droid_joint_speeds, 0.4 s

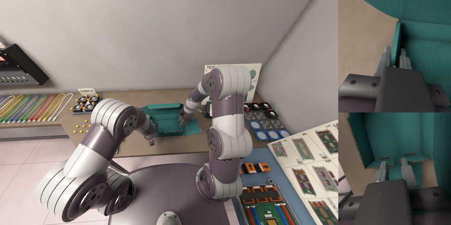R joints -1 29 4 116 25 35 -110, 414 -125 918, -3 25 -97, 100 0 -3, 30. L joints -29 -1 61 104 -125 32 146, 433 92 884, 66 13 -74, -1 -98 -18, 19. Torso joints 672. Base. Head -5 52. Camera 15 -7 1541, 61 -5 -79, -9 -100 0

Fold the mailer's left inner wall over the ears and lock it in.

[0.00, 0.00, 0.00, 0.00, 0.00, 0.00, 0.00, 0.67, 0.14, -0.25, 0.26, -0.07, -0.44, -0.15, 0.41, 0.91, 0.000, 0.000, 0.000, 0.000, 0.00, 0.00]
